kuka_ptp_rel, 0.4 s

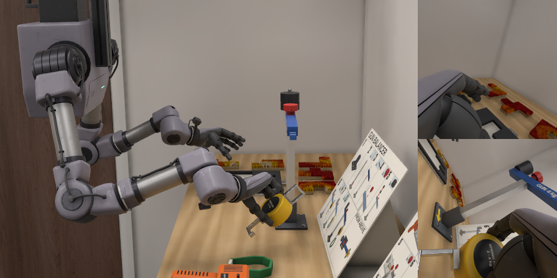R joints 9 27 104 75 -54 -75, 576 -262 113, 63 21 -74, 28 83 48, 72, tips 15 5 125, 25 92 127, 5 91 125, -12 43 56, -28 40 51. L joints -17 9 135 149 57 -86, 464 261 136, 81 -13 -58, -31 -92 -22, 96, tips 15 12 123, 26 -105 124, 5 -106 125, -16 -106 122, -40 -102 103. Torso joints 448. Base. Camera 534 -1784 650, -7 97 -23, 100 7 -3

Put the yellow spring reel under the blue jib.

R: PTP_REL {A1 -4.49, A2 7.47, A3 -1.94, A4 24.26, A5 14.99, A6 -24.17}
R: GRIP(57.0)
L: PTP_REL {A1 0.02, A2 0.10, A3 0.00, A4 0.03, A5 0.05, A6 0.05}
